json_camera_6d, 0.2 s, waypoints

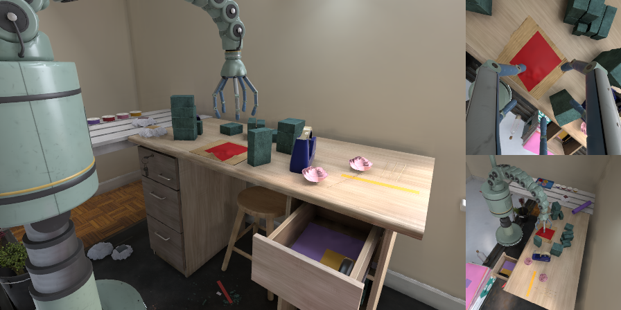R 10 -164 996, 5 92 39, 67 26 -70, 124, tips 0 -68 191, 65 -21 192, 40 55 191, -40 55 191, -65 -21 192. Camera 523, 0 -94 -34
{"arm": {"position": [0.010, -0.164, 0.996], "rotation": [0.743, -0.289, 0.603, 0.668, 0.259, -0.698], "gripper": 0.124, "thumb": [0.000, -0.068, 0.191], "index": [0.065, -0.021, 0.192], "middle": [0.040, 0.055, 0.191], "ring": [-0.040, 0.055, 0.191], "little": [-0.065, -0.021, 0.192]}}

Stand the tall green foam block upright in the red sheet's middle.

{"arm": {"position": [0.041, -0.159, 0.959], "rotation": [0.820, -0.266, 0.507, 0.569, 0.286, -0.771], "gripper": 0.124, "thumb": [0.000, -0.068, 0.191], "index": [0.066, -0.022, 0.192], "middle": [0.040, 0.055, 0.191], "ring": [-0.040, 0.055, 0.191], "little": [-0.065, -0.021, 0.192]}}
